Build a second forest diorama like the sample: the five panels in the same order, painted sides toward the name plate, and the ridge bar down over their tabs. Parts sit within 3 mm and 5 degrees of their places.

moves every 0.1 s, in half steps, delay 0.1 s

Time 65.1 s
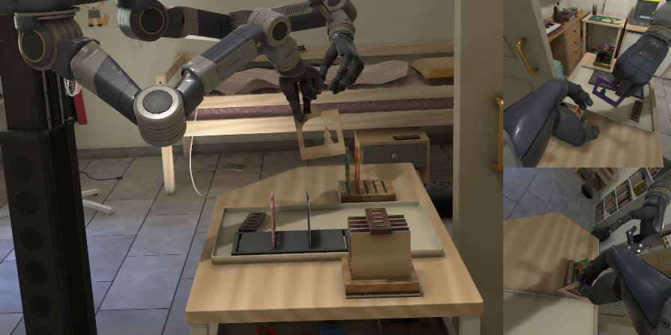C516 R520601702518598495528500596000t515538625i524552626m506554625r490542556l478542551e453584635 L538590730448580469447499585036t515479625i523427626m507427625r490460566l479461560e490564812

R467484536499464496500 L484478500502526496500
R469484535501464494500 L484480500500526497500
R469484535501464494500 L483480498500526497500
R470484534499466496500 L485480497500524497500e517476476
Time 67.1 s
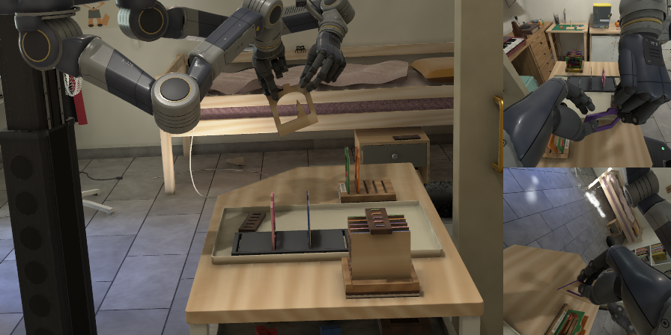C516 R507593722525597506480500598000t515538625i524552626m506554625r490542556l478542551e459580644 L525590727445580478470506595013t516468625i523441626m506438625r490460566l479461560e490567812

Lt499495500i500507500m500505500
L497498500t499495500i500506499m500505500
L497498500499500498500t500495500m500505500
Lt500499499m500506499
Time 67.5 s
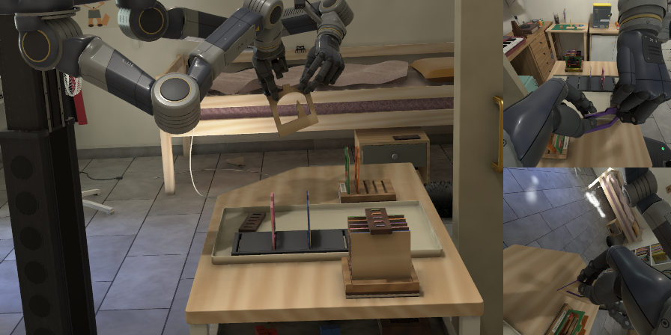C516 R507593721525597506480500598000t515538624i524552626m506554625r490542556l478542551e459580644 L525590727445580478470506595002t515463625i524447626m506445626r490460566l479461560e490567812

Lt500497499i500503499m500501499
Lt501492498i499505499m500501499r500500499l500500499
Lt501488497i498506498m500502499r500500497l500500497
Lm500503499l501500497
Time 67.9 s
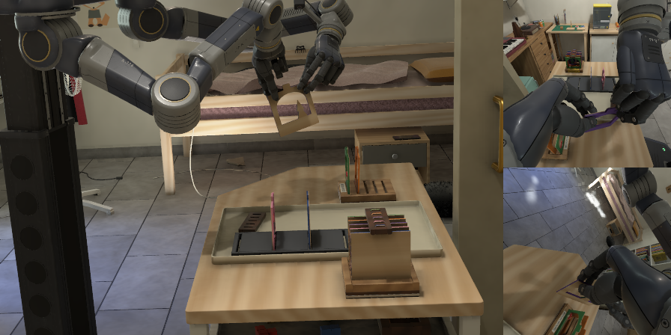C516 R507593722525597506480500598000t515538624i524552626m506554625r490542556l478542551e459580644 L525590727445580478470506595000t515462625i524447626m506446625r490460565l479461558e489568812

Li498507497m500504498r500500497
Lr500500497l501499497
Rt502508497i498494497r500501499
Rt502506498i498495498m500497499 Lr500500497l500500498
R496496498t501502500i500499500m500499500r499500500 Lr500500497l500500498
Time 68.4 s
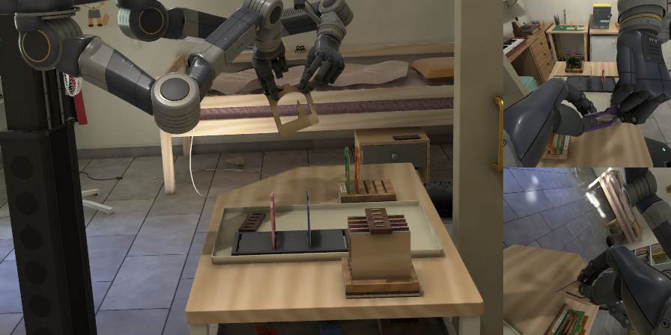C516 R507593722525597506480500598000t515538624i524552625m506554625r490543556l478542551e459580644 L525590727445580478470506595000t515462625i524447626m507446625r490460561l479460555e489567812

R496494498t500499500i500501500m500501500r500499500
R494488499t500498500i500502500m500502500
R492480499t500497500i500503500m500503500 Lr500499498l500499498
R488464497t500496500i500504500m500504500 L508500504500496500500
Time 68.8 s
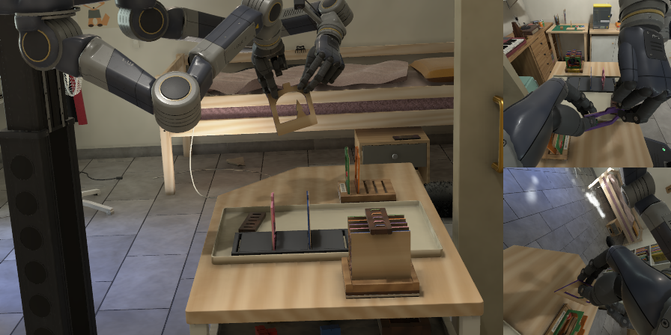C516 R507591722525597506480500598004t515536625i524554626m506556625r490542556l478542551e459580644 L525590727445580478470506595000t515462625i524447626m507446625r491460558l479460553e489568812

R485456491t500489500i500515500m500512500r500498503l500499501e507474492 L521500507500490503500
R488482469498510501500t500487500i500517500m500514500r500499506l501498505e493490475 L526498510500484503500r499499499l500499499
R492512448500520503500r500499505l500499504 L524498511500478503500
R494522444501528504500 L526500513499470506500
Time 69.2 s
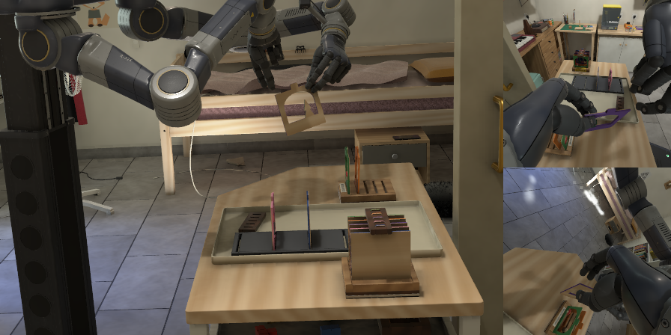C516 R505587715525597503487500599032t515523625i524571626m506571625r490540561l479540555e458578639 L531590729446579471459506591000t515462625i524448626m507446625r490459556l478459551e489568813

R495520448499534506500r500500502l500500502 L527500512498466507500r500498499
R496520452499536506500r500500502 L531502514497466505500e485500520
R497518457499538506500r500500502 L530504512497464505500e485500520
R497518457501538504500r500500502l500500502 L529504510498464507500
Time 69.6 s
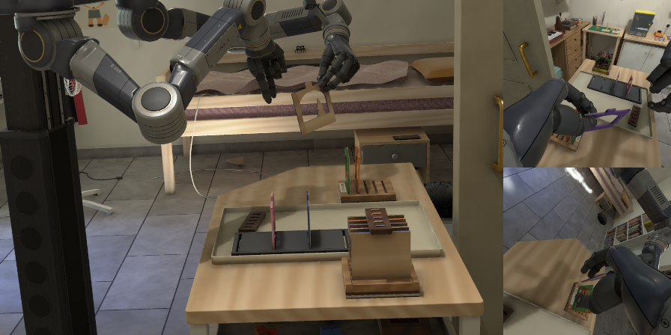C516 R504592704521598497515500599036t514521625i524572626m506572625r490540563l478540557e451583632 L539591731452576455436505577000t515462625i524448626m507446625r490457556l478458550e484569818

R495518455501536504500r500500502 L527504509497464505500
R497518454501536504500r500500502 L528504506497464505500
R497518454502536506500l501500501 L525504503497464505500
R497518454502536506500 L524506501495464504500
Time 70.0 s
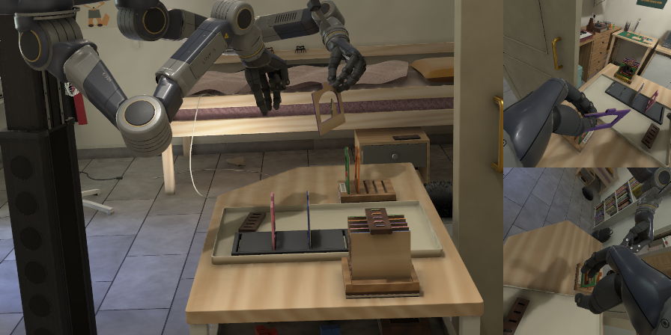C516 R504595696516598493539500592036t514521625i524572626m506572625r490540566l478540559e445587628 L545592733461573443419503559000t515462625i524448626m507446625r490457556l478458550e481570821

R495518455501536504500l501499501 L523506500495464504500e487494516
R495518455502536503500e468516482 L520506497495464504500e488490514
R497518454502538503500 L518506496495464504500e490488513
R497518454504538505500 L518506494494462502500
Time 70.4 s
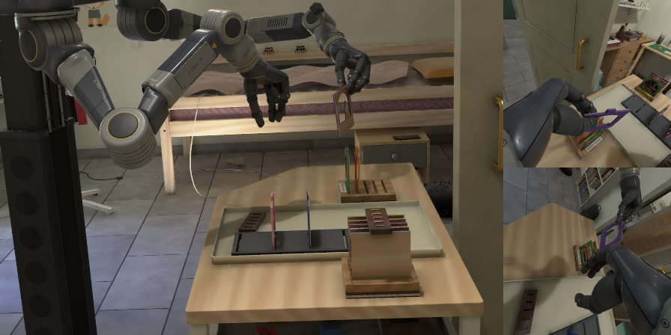C516 R503600684510599492566500575036t514521625i524572626m506572625r490540566l479539560e436593624 L552594732479569431405501531000t515462625i524448626m507446625r490457556l478458550e477569825

R496518452504536505500 L518510491494462502500
R496518452504536502500 L523520487494466502500
R497518454504536502500 L528534483494472502500
R495518455504536502500 L528560480496484501500e521516475
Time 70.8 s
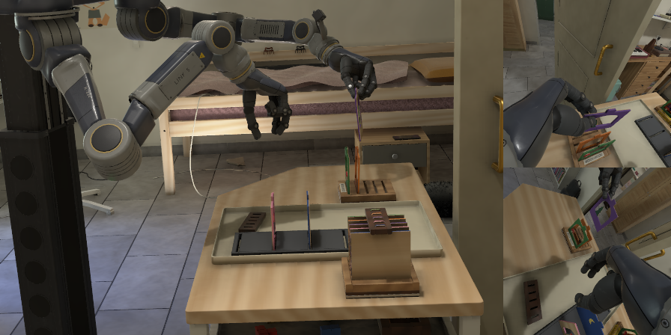C516 R503604674505600493585499553036t514521625i524572626m506572625r490540566l479539560e429598623 L558599729496565424400501505000t515462625i524448626m507446625r490457556l478458550e478565825

R495520455504536502500 L525584483e518538471
R497518454504536502500 L514588492
R497518454504538502500 L503580498
R495518455504538502500 L498560501
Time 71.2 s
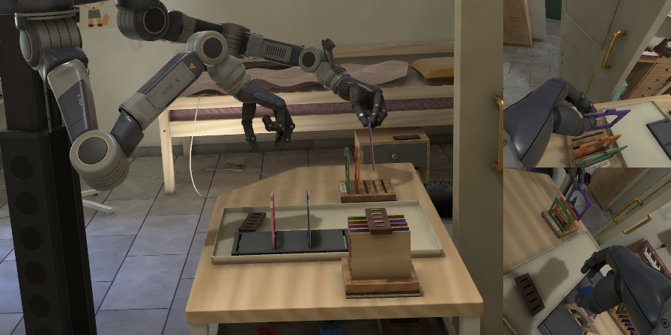C516 R502608665502600496595499530036t514521625i524572626m506572625r490540566l479539560e424601623 L562615727498565424400500503000t515462625i524448626m507446625r490457556l478458550e480573821

R495520455504536502500 L496542501
R494524454506534501500 L497520500
R496528452504530499500e469518506 L497504500
R497532461502520499500 L497498500
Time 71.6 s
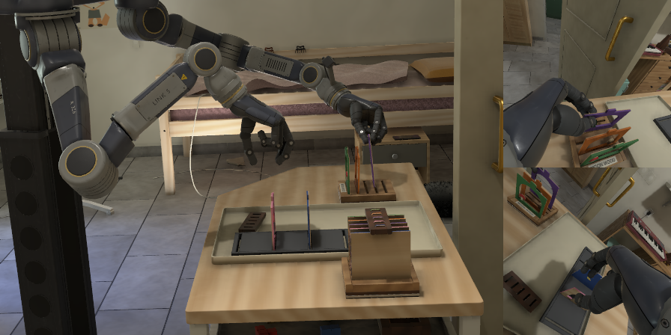C516 R502615653501600500600499500036t514521625i524572626m506572625r490540566l479539560e416607626 L562623727498565424400501503000t515462625i524448626m507446625r490457556l478458550e479580819

R496532472500510500500
R496520485
Lt502490497m499503499
R498498501500500500500
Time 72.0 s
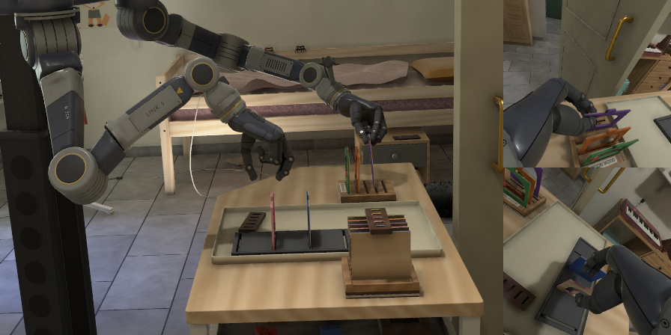C516 R501619650501600500600499496036t514521625i524572626m506572625r490540566l479539560e413609627 L562623727498565424400501503000t515462625i524448626m507446625r490457556l478458550e479580819

R498498501
hold
L493502501498498504500
L490504503493496508500
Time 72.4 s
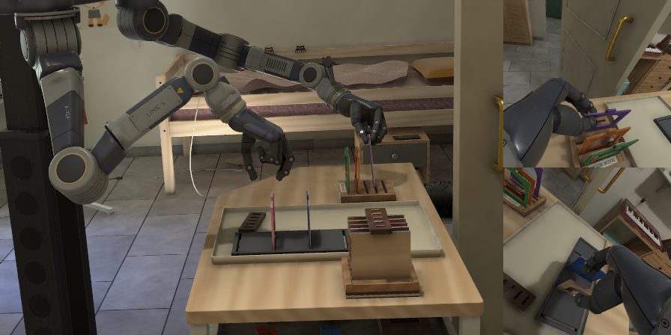C516 R501619650500600500600500496036t514521625i524572626m506572625r490540566l479539560e413609627 L562623727498565424400500503000t515461625i524448626m506445625r490457556l478458550e479580819

L487506506490494510500
L488506507490494510500e491508505
L489506506493496508500e494506502
L492506503494496505500e494508499
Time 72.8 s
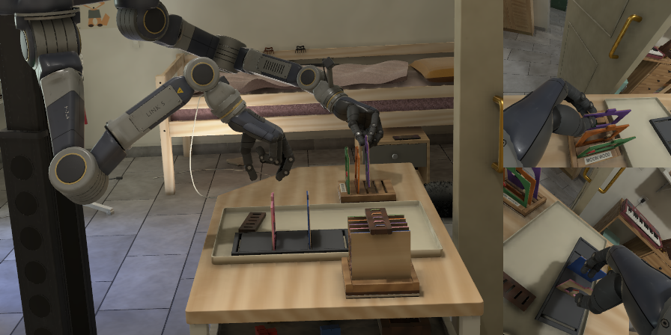C516 R501619650500600500600500496036t514521625i524572626m506572625r490540566l479539560e413609627 L560625728496559419400492499000t515461625i524448626m506445625r490457556l478458550e476582820

L496510501
L497514502500500503500
L499510506
L499506508501500502500
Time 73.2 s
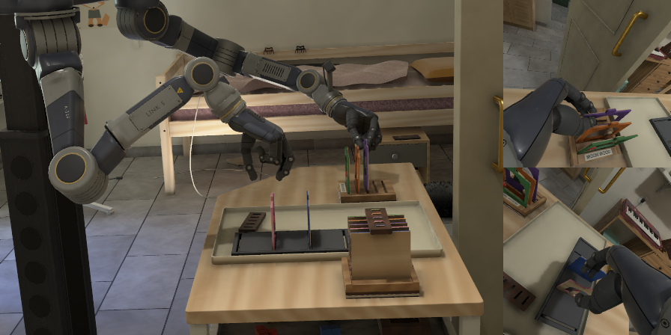C516 R501619650500600500600500496036t514521625i524572626m506572625r490540566l479539560e413609627 L559628729496557418401490498000t515461625i524448626m506445625r490457556l478458550e475585820

L498502501510500500500
L499500488518500501500
L499502483516500500500
L499504486510500500500
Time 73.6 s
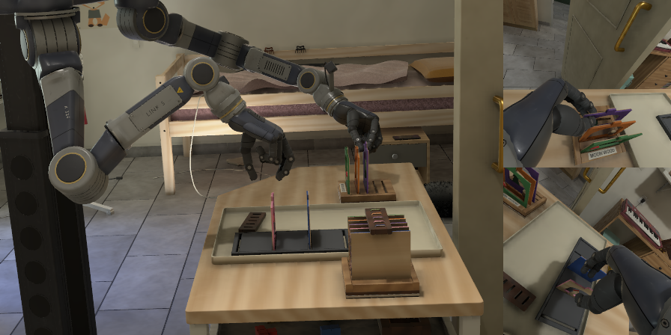C516 R501619650500600500600500496036t514521625i524572626m506572625r490540566l479539560e413609627 L560629728495565424401490497000t515461625i524448626m506445625r490457556l478458550e480578819

L498502491
hold
hold
hold
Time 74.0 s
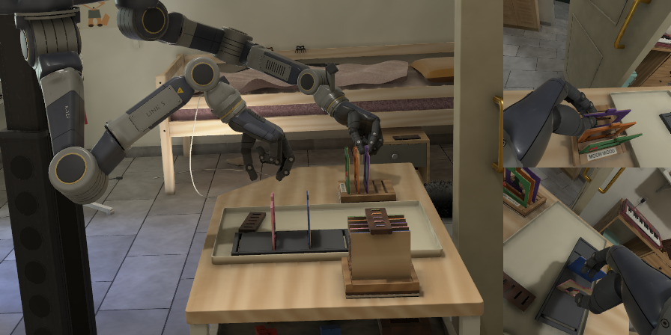C516 R501619650500600500600500496036t514521625i524572626m506572625r490540566l479539560e413609627 L560630727495566425401489497000t515461625i524448626m506445625r490457556l478458550e481577818

hold
R509520498t501506500i500493500m500495500 L497500500t501495498i499503499m500502499
R516538498 Lt500501500i500501500m500501500
R510542497t500506500i499493500m500495500 Lt500501500i500498500m500498500
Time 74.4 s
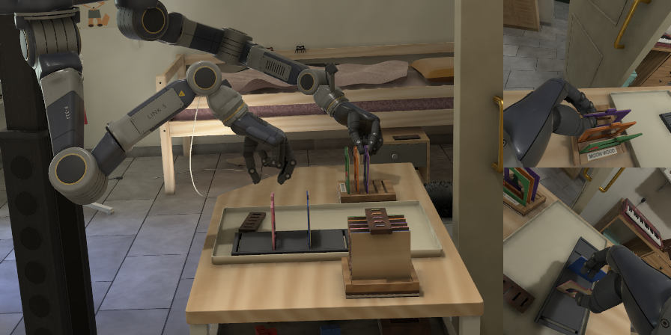C516 R503623649500600500600500496027t515525625i524567626m506568625r490540566l479539560e412610629 L560630727495566425401490497001t515463625i524447626m506445626r490457556l478458550e481577818

R502538499t500505500i499493500m500495500 L497496500t500502500i500497500m500497500
R497528500500500500500t500505500i500493500m500495500 L497492500t500503500i500496500m500495500e507488499
R497520500t500505500i500493499m500495500 L497484500t500503500i500496500m500497500e507486499
R497510500t500505500i500493499m500495500 L496468498t500501500i500496500m500499500r500501502l500500503e505482503
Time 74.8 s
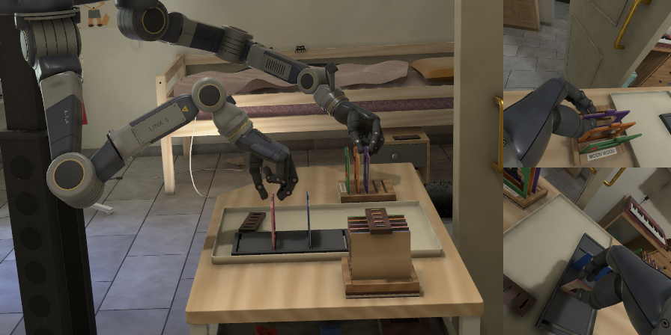C516 R504630649500600500600500496014t515531625i524559626m506562625r490540566l479539560e410613631 L560628727495566425401490497009t514466625i524443626m506441626r490457556l478458550e482575819

Rt500505500i500494500m500495500 L497454500r500502506l500501503e505474506
Rt500505500i500495500m500495500 L497448500i500499500r500502504l501502506
Rt500505500i500496500m500495500 L497452500r500503504l500501503
Rt500506500m500495500 L497464500r500502504l501502503
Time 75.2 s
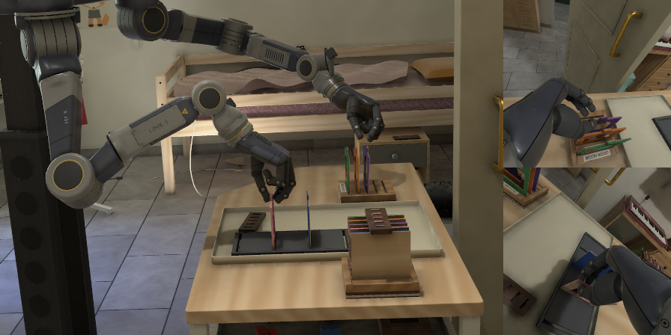C516 R504631649500600500600500496003t515536625i524553626m506556625r490540566l479539560e410613632 L560618727495566425401490497010t514466625i524441626m506441625r490460561l478460556e482569821

Rt500500499i500499500m500495500 L497476500l501501503
Rt500505498i499496498m500499499
Rt500509497i498494498m500498498r500500498l500500498 Lr500499501
Rt501512496r500500497 Lr500499501l500500501
